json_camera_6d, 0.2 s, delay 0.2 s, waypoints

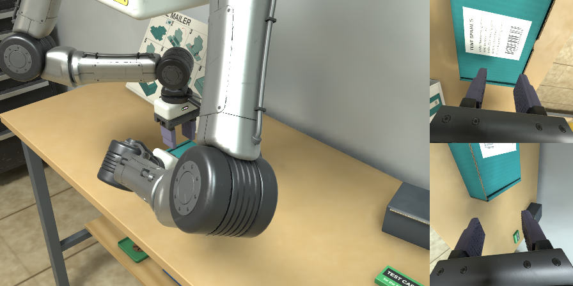R -58 86 1009, 57 27 78, 47 -88 -4, 60. L -83 -14 1179, 1 85 53, -75 36 -56, 45. Base. Camera 773, 0 -85 -53
{"right": {"position": [-0.058, 0.086, 1.009], "rotation": [-0.673, -0.391, 0.628, 0.474, -0.880, -0.040], "gripper": 0.060}, "left": {"position": [-0.083, -0.014, 1.179], "rotation": [0.667, 0.394, -0.632, -0.745, 0.360, -0.561], "gripper": 0.045}, "base": [0.000, 0.000, 0.000]}

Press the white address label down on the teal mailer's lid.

{"right": {"position": [-0.059, 0.086, 1.010], "rotation": [-0.673, -0.396, 0.625, 0.473, -0.880, -0.048], "gripper": 0.060}, "left": {"position": [-0.121, -0.073, 1.220], "rotation": [0.666, 0.395, -0.633, -0.746, 0.355, -0.563], "gripper": 0.060}, "base": [0.000, 0.000, 0.001]}
